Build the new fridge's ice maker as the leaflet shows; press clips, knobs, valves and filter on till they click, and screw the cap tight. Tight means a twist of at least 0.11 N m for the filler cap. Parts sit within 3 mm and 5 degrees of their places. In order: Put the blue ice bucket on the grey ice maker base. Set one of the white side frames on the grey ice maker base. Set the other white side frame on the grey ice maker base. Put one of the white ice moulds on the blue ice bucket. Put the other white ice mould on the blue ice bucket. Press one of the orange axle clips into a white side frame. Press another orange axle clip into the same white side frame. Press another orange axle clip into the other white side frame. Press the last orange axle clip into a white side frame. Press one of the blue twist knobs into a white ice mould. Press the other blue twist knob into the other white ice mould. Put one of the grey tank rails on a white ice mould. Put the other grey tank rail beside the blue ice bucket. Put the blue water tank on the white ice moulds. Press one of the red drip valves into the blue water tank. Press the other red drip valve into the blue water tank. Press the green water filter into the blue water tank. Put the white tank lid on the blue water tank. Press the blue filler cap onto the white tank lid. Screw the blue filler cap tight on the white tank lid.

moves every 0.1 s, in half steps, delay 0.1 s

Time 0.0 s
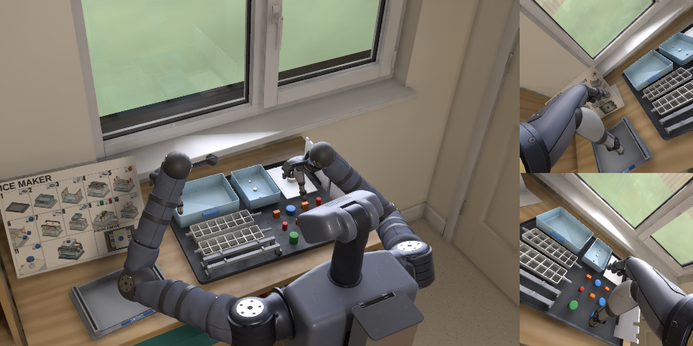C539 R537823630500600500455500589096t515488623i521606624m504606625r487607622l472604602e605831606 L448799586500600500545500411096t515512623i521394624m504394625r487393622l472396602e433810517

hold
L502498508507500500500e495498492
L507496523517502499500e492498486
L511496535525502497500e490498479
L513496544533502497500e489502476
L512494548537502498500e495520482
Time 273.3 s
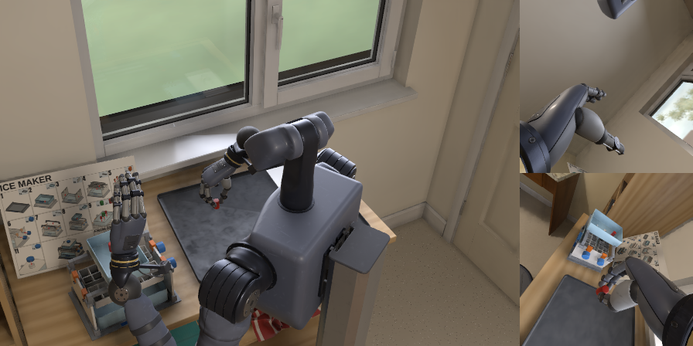C539 R473817600500600500406500466008t515533624i524555626m505558625r490542556l478541551e562807623 L432735520463453580451583526096t515512623i521394624m504394625r487393622l472396602e477833451

R414498431499498502500t501519494r500501499
R414498431
R414498431499498502500
R415498432
R415500432502498501500
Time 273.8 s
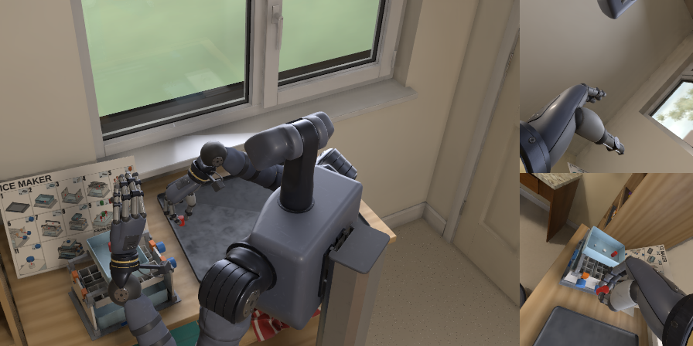C539 R451817582500600500406500465008t514533624i524555625m505558625r490543556l478541551e537812618 L432735520463453580451583526096t515512623i521394624m504394625r487393622l472396602e477833451

R415500432502498501500
R414498431499498502500
R414500431499498502500
R417506433499498502500e425476464
R424520440499498502500e441478470
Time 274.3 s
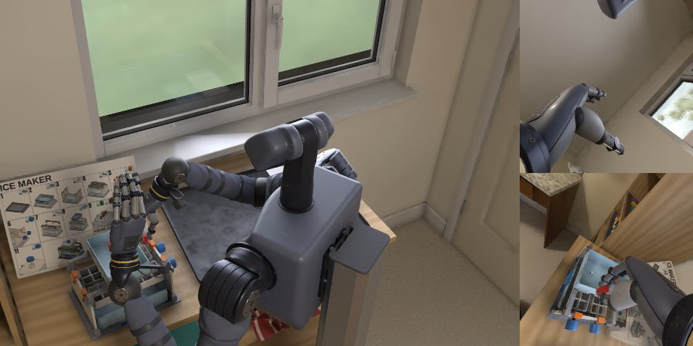C539 R425818561500600500407500463008t514533624i524555625m505558625r490543556l478541551e508809604 L432735519463453580451583526096t515512623i521394624m504394625r487393622l472396602e477833451

R434534451501498503500
R462548471
R489552491
R502534501
R502512504
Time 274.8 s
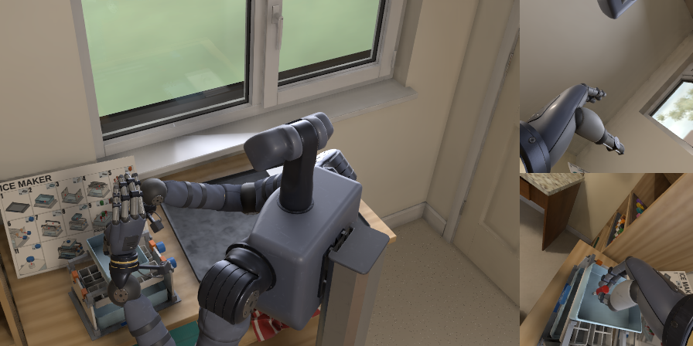C539 R416828554500600501408500462008t514533624i524555625m505558625r490543556l478541551e503809598 L432735519463453580451583526096t515512623i521394624m504394625r487393622l472396602e477834451

hold
hold
R500500500
hold
R502500501
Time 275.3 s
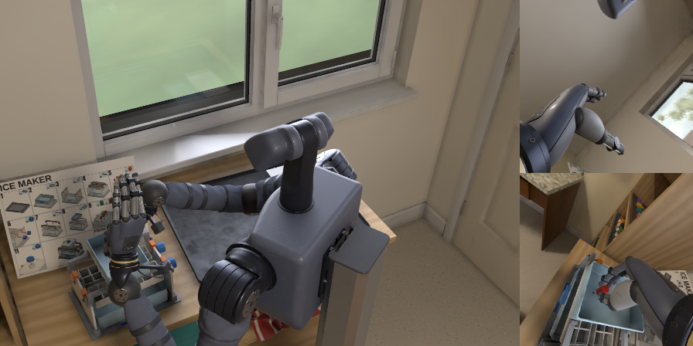C539 R416828554499600500408499462008t514533624i524555625m505558625r490543556l478541551e504810598 L432735519463453580451583526096t515512623i521394624m504394625r487393622l472396602e477834451

R503504499498498499500
R501508498
R499510497497500501500t503520493
R499510497497500501500
R501508498
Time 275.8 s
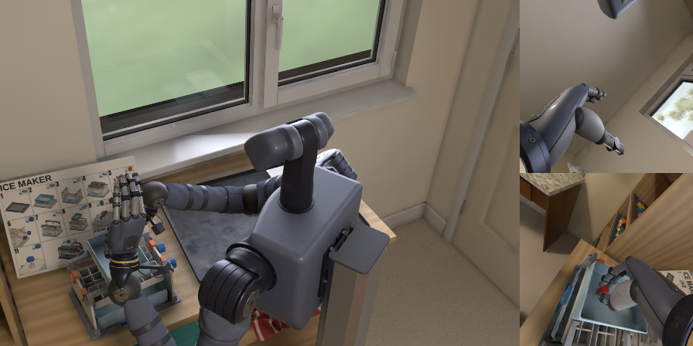C539 R417830554500600499408499461008t514533624i524555625m505558625r490543556l478541551e505811598 L432735519463453580451583526096t515512623i521394624m504394625r487393622l472396602e477834451

R503508499
R500510500
R500510500
R500510500
R500512500
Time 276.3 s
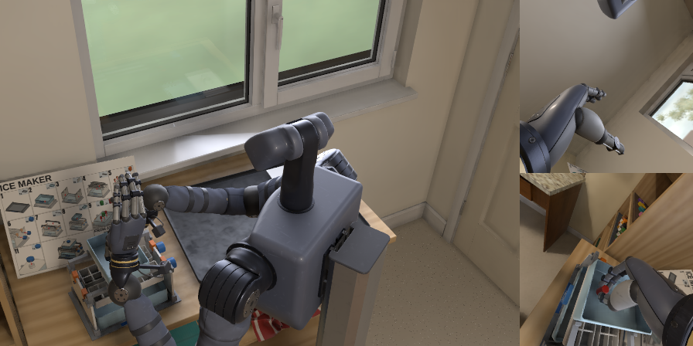C539 R417833554499600498408499461008t514533624i524555625m505558625r490543556l478541551e506812598 L432735519463453580451583526096t515512623i521394624m504394625r487393622l472396602e477834451

R500514500
R502516501
R502518501
hold
R500496500
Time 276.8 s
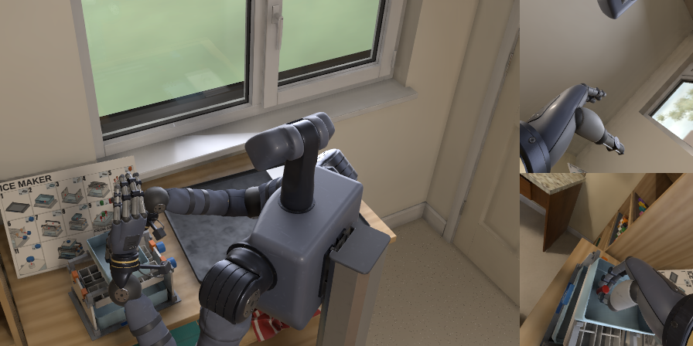C539 R417835554499600498408498461008t514533624i524555625m505558625r490543556l478541551e507812597 L432735519463453580451583526096t515512623i521394624m504394625r487393622l472396602e477834451

hold
hold
R500498500
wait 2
Rt501510497i498494498m500496499
Rt500499500i500499500m500499500
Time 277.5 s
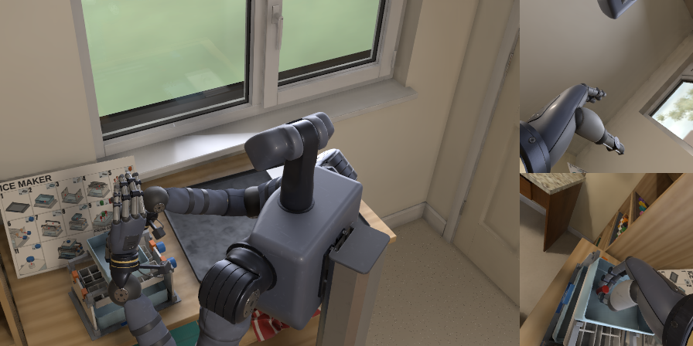C539 R417834554500600498408499461009t514533624i524556626m505558625r490543556l478541551e506812597 L432735520463453580451583526096t515512623i521394624m504394625r487393622l472396602e477834451

Rt500498500i500501500m500501500
Rt500498500i500502500m500503500
Rt500497500i500504500m500504500
Rt500493500i501512500m500508500r500499502l500499501
Rt501491500i500513500m500510500r500498506l501498505
Rt501494500m501508500r500498506l500499504
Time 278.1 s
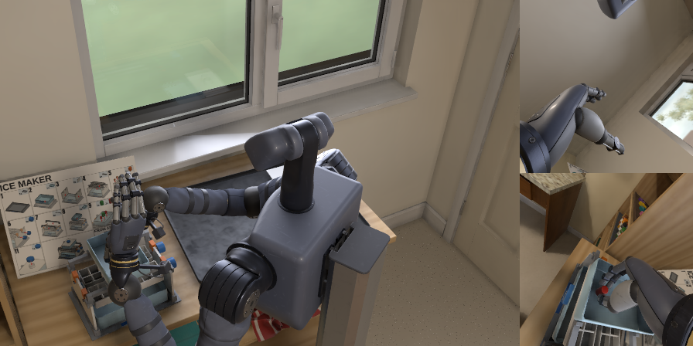C539 R417834554500600498408499461020t514528624i524561626m505563625r490542556l478541551e506812597 L432735519463453580451583526096t515512623i521394624m504394625r487393622l472396602e477834451

Rr500497504l500499503
Rr500500504l500499504
Rl501499504
Rr500501503
Rr500500502
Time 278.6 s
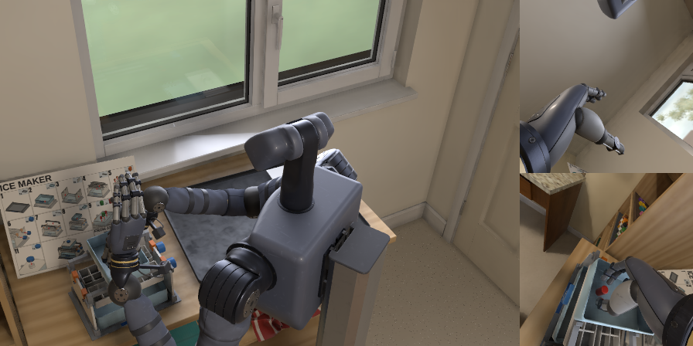C539 R417834554500600498408499461035t515522624i524571626m506571625r490540564l478539558e506812597 L432735519463453580451583526096t515512623i521394624m504394625r487393622l472396602e477834451

Rl500500501
hold
Rt500501500
hold
R502486501
R502460501
R511440516t500494500i500506500m500506500
R531432541500502500500
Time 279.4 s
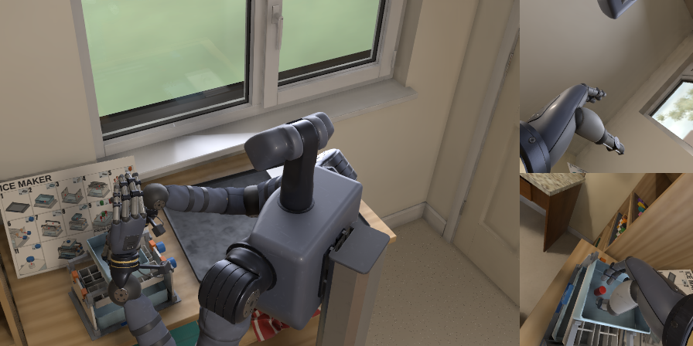C539 R417830554499600498408499461034t515523624i524571626m506571625r490540566l478539560e505811598 L432735520463453580451583526096t515512623i521394624m504394625r487393622l472396602e477834451

R546434565m500505500e525474561
R555440573498502499500e535472567
R562448577e545480560
R569456575501502498500
R575464572501502498500
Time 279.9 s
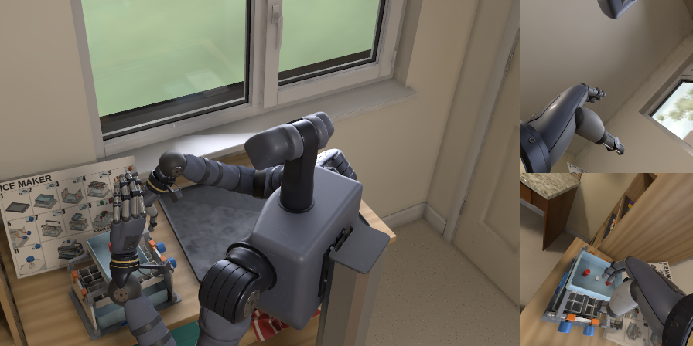C539 R429813570499600498407498463046t515517624i524577626m506577625r490540566l478539560e512805612 L432735520463453580451583526096t515512623i521394624m504394625r487393622l472396602e477833451

R582474569
R589484566499502497500
R593492562499504497500
R596496558
R595500556501502498500
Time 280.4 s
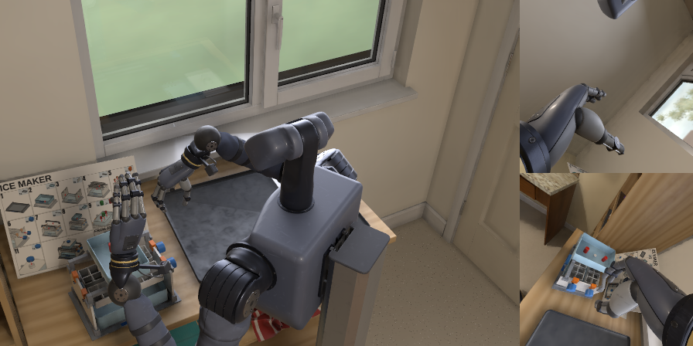C539 R451807589499600498406499465046t515517624i524577626m506577625r490540566l478539560e534803625 L432735520463453580451583526096t515512623i521394624m504394625r487393622l472396602e477833451

R596502554
R598502555501502498500e626472514
R596504554498502499500e630466504
R591510551498502499500e629458494
R585516545501502498500e617468480
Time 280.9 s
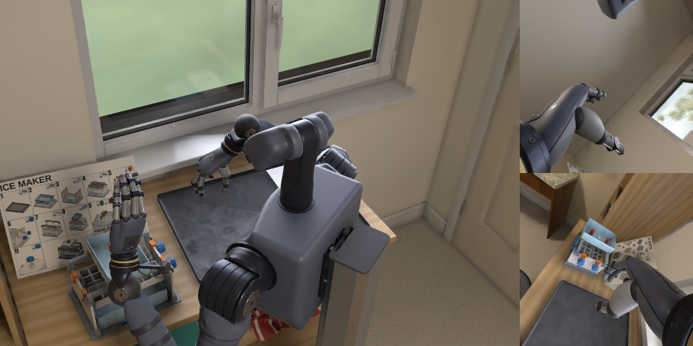C539 R477807604499600499406499467046t515517624i524577626m506577625r490540566l478539560e568796630 L432735520463453580451583526096t515512623i521394624m504394625r487393622l472396602e477833451

R581526540501502498500e591514451
R579538536e573548430
R579552532501502498500e570550416
R581566530501504498500e567542410
R577578525
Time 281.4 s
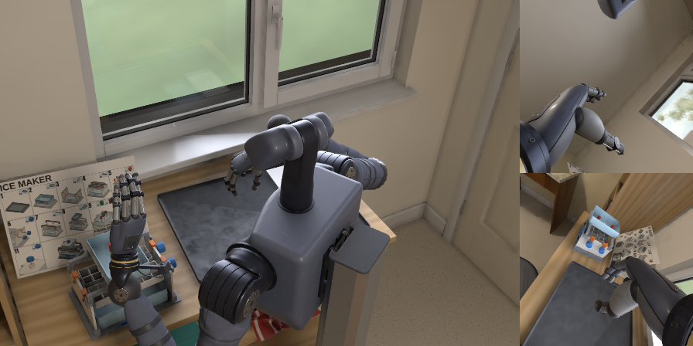C539 R500815615499600499405499469046t515517624i524577626m506577625r490540566l478539560e593800616 L432735519463453580451583526096t515512623i521394624m504394625r487393622l472396602e477833451

R573584520501502498500
R567588517501502498500
R566588516501504498500
R566588516
R566586516501502498500
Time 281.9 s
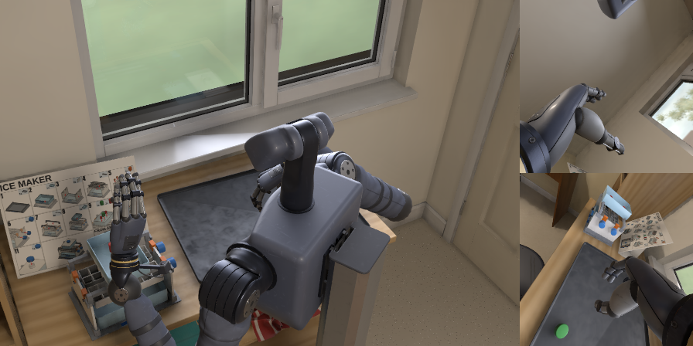C539 R520838621499600499404499471046t515517624i524577626m506577625r490540566l478539560e608807591 L432735519463453580451583526096t515512623i521394624m504394625r487393622l472396602e477834451

R566586516501502498500
R564582515501502498500
R554568513
R538550508500502500500
R519526503
